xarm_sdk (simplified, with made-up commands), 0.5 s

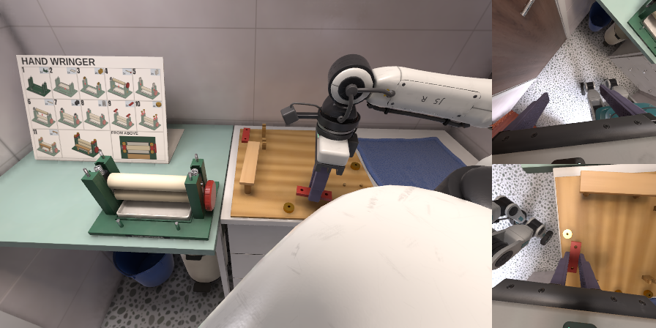R 237 -420 945, 0 0 -100, 48 -88 0, 23. L 335 286 1177, 0 0 -100, 0 -100 0, 128. Base. Head -48 42. Camera 126 -62 1334, 50 -55 -67, -74 -67 0
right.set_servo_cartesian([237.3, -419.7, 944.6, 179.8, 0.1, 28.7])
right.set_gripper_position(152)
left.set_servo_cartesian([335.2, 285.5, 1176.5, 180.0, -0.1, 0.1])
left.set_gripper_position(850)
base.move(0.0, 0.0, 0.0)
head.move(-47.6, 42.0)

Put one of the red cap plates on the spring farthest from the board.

right.set_servo_cartesian([319.0, -346.9, 1010.3, 179.9, -0.1, 9.1])
right.set_gripper_position(80)
left.set_servo_cartesian([335.3, 285.6, 1176.5, 179.9, -0.1, 0.1])
